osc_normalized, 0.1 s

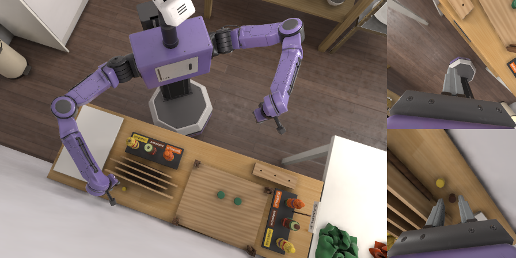R 534 -454 50, 0 0 -100, 42 -91 0, 34. L 468 280 255, 0 0 -100, 0 -100 0, 0. Base. Camera 659 -77 1303, -22 6 -97, 29 96 0

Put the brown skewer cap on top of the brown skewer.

[-0.008, -0.008, -0.057, 0.000, 0.000, 0.000, 0.27, 0.000, 0.000, 0.000, 0.000, 0.000, 0.000, 1.00, 0.000, 0.000, 0.000]
